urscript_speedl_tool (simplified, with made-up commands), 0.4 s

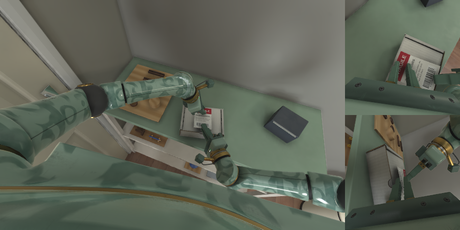R 133 581 272, -29 21 93, 2 -97 22, 8. L 138 583 363, 51 86 3, 5 1 -100, 18. Base. Head 15 60. Camera 664, 0 87 50, 100 0 0

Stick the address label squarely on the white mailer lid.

right: speedl(in_tool([0.004, -0.001, -0.012, 0.00, 0.00, 0.00]), a=5)
right: rq_move(234)
left: speedl(in_tool([0.000, 0.000, 0.000, 0.00, 0.00, 0.00]), a=5)
left: rq_move(213)
set_base([0.000, 0.000, 0.000])
set_head([0.00, 0.00])
